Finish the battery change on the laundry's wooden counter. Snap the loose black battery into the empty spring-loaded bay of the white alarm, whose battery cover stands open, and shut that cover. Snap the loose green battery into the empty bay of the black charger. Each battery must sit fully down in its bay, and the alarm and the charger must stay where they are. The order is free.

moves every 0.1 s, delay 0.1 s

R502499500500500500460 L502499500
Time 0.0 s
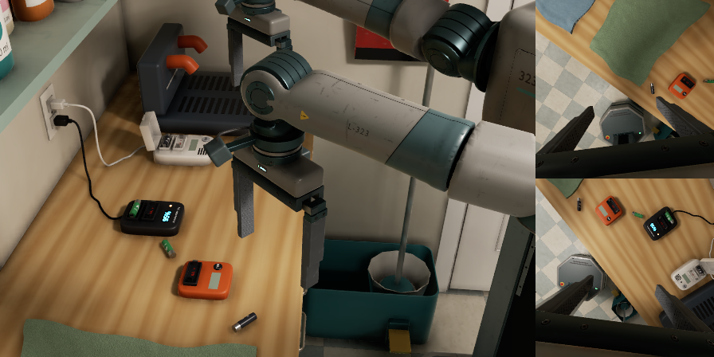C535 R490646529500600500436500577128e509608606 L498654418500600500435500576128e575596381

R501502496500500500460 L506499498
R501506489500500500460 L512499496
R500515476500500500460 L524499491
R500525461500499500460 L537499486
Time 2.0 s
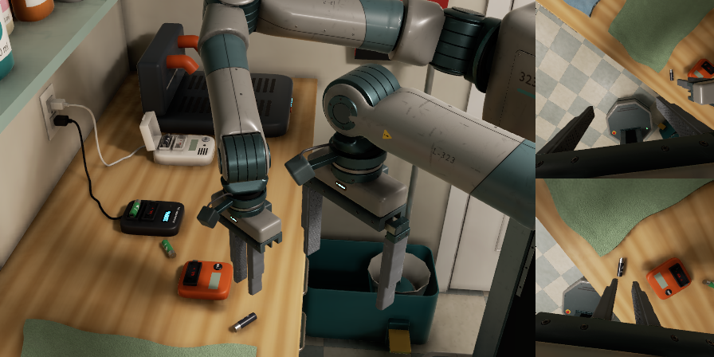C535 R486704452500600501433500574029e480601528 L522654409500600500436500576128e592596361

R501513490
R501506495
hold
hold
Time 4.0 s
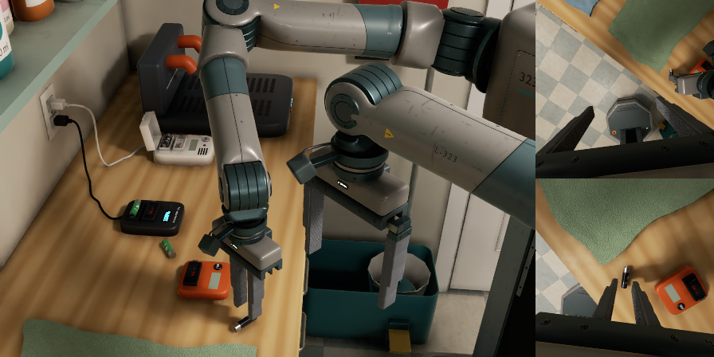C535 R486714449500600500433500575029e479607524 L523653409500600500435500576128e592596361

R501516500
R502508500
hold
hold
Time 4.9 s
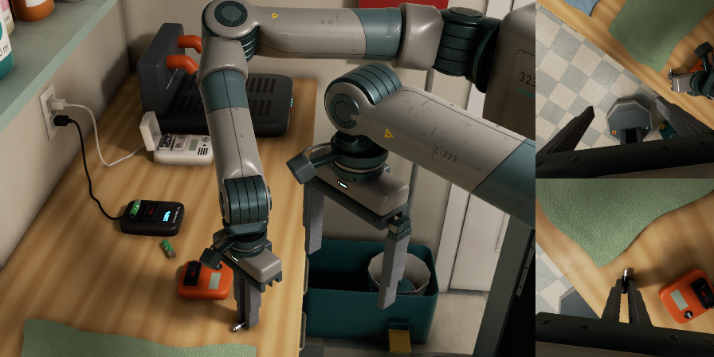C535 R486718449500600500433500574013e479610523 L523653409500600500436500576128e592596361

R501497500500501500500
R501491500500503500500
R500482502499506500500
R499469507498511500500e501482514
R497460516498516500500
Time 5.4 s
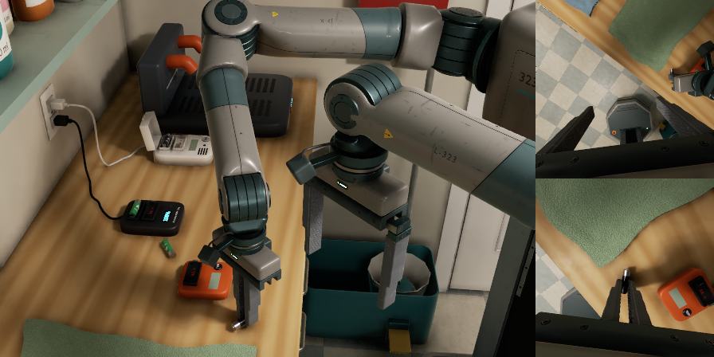C535 R486715449500600499436500577013e479607526 L523653409500600500436500576128e592596361

R492457532498522500500
R486460547498526499500
R481470562497529499500
R478481570496531498500
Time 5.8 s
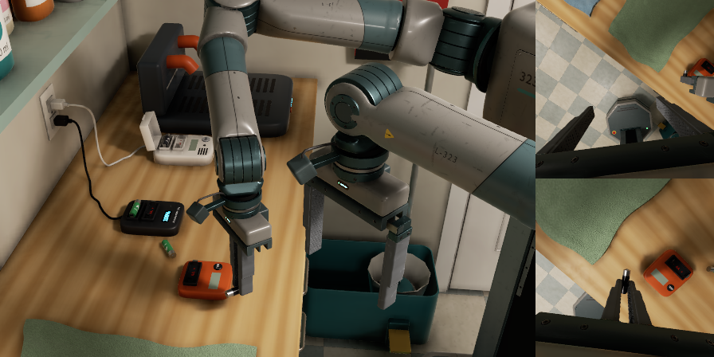C535 R482702460500600496457503590013e480601545 L523653409500600500436500576128e592596361

R476490576496532498500e519517587
R475495577497533498500
R475498578497533498500
R475499578497533498500
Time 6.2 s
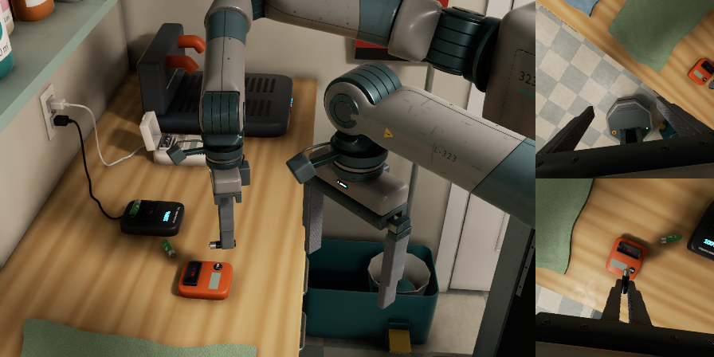C535 R473698485500600491494509599013e488606575 L523653410500600500436500576128e593596361

R476499579497533497500
R475499579497533497500
R475499579496533496500
R475499579496533496500
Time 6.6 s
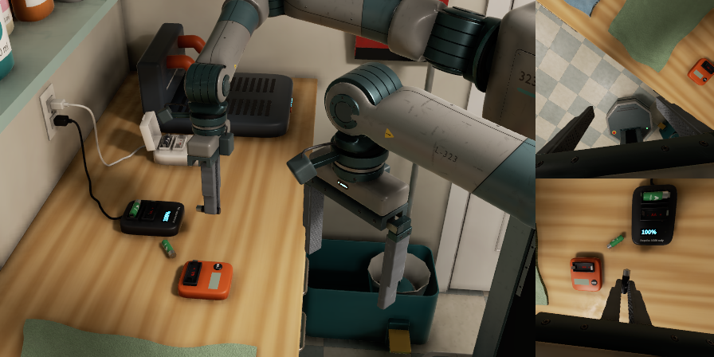C535 R464698512500599487532512594013e502614598 L523653409500600500436500576128e593596361

R475499578496533496500
R475499578497533495500
R475498578497533495500e534517528
R475499579497533494500e530516524
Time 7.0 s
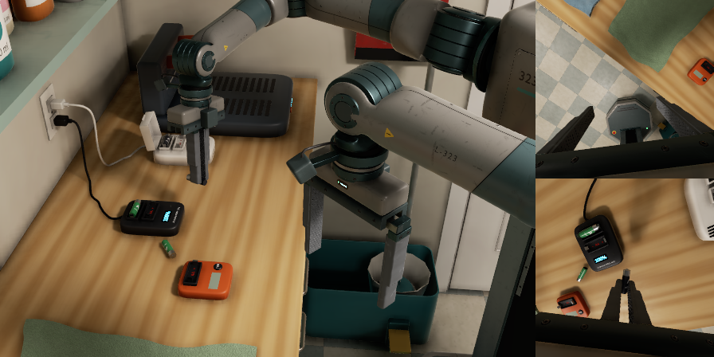C535 R454698542500598482569513571013e515621613 L523653409500600500436500576128e593596361

R475499578496533494500
R476499578497533494500
R476499577497533494500
R477501574497533493500
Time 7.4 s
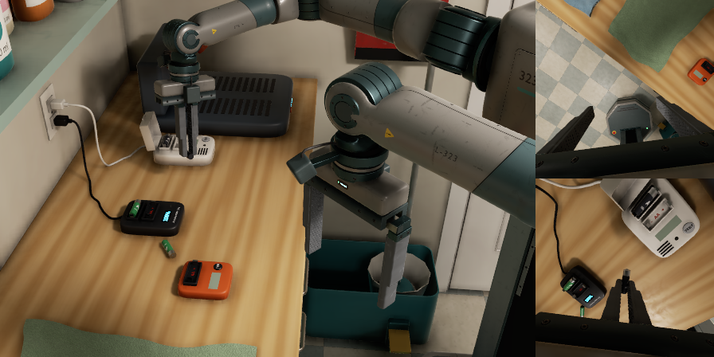C535 R446699565500597478590510543013e523625618 L523653409500600500436500576128e593596361

R480504564496533493500e500501500
R484507552497531493500e496501497
R489508535498525494500
R493506522499518496500
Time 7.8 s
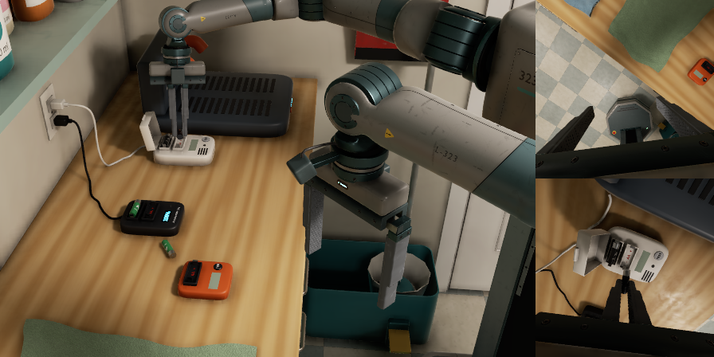C535 R439701586499596473600503507013e523626619 L523653409500600500436500576128e593596361

R497503510499511498500
hold
R501499501
R501499500500500500500
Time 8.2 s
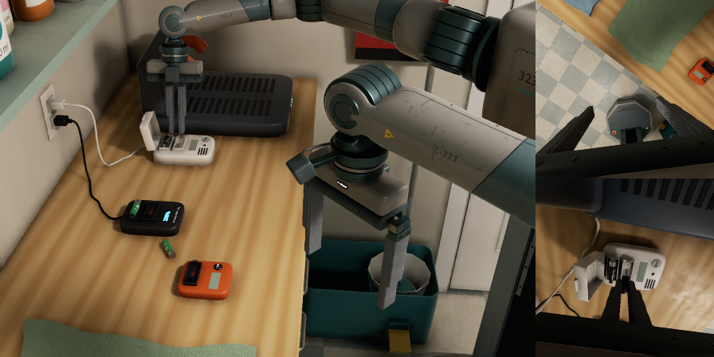C535 R438702590498596472600500494013e523625618 L523653409500600500436500576128e593596361

hold
hold
R502498499
hold
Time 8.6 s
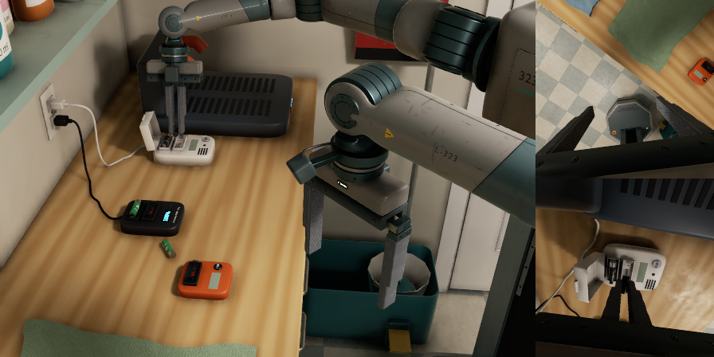C535 R437702590498596472600500494013e523625618 L523653409500600500436500576128e593596361

hold
R502502499500499500500
R502505499500498500500
R502508499
R502509500
